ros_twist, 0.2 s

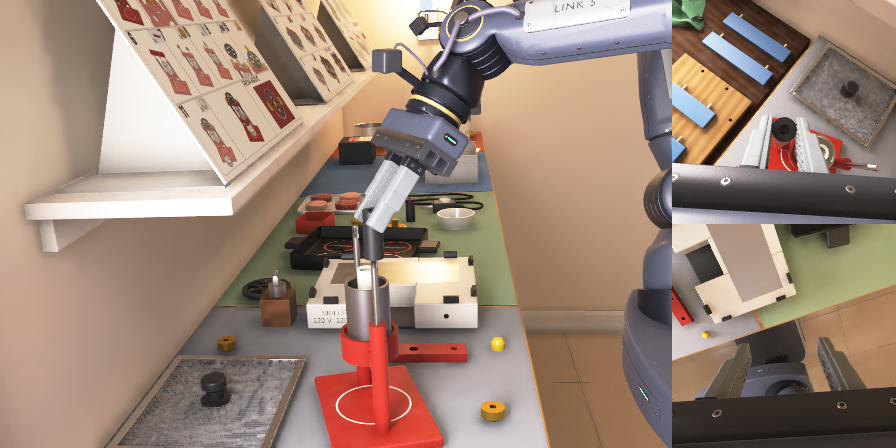R 401 -250 317, 0 0 -100, -26 -97 0, 64. L 518 243 278, 53 32 -79, 53 -85 0, 21. Base. Camera 430 1012 500, 16 -95 -28, -99 -15 -7

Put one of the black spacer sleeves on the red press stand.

right_twist: {linear: {x: 0.000, y: 0.000, z: 0.000}, angular: {x: 0.00, y: 0.00, z: 0.00}}
right_gripper: {position: 0.064}
left_twist: {linear: {x: -0.004, y: 0.005, z: -0.014}, angular: {x: -0.07, y: -0.02, z: 0.00}}
left_gripper: {position: 0.013}
cmd_vel: {linear: {x: 0.000, y: 0.000}, angular: {z: 0.00}}
